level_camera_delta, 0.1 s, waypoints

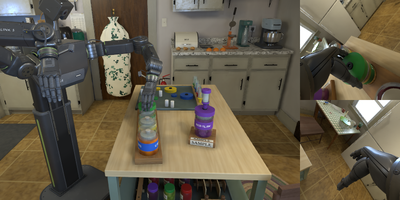R -314 262 687, 0 100 0, 32 0 -95, 81, tips 13 -10 103, 18 89 104, 3 90 105, -11 90 102, -24 88 86. L -26 457 1005, 1 100 1, 31 -2 95, 81, tips 13 8 104, 18 -90 104, 3 -88 105, -11 -84 103, -23 -83 88. Base. Camera 1447, -1 39 92, 100 2 0

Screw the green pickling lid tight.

R501500499500499501500 L499504499499581502489t499471503i499519505m500511501r500504501l500500500 B500500500
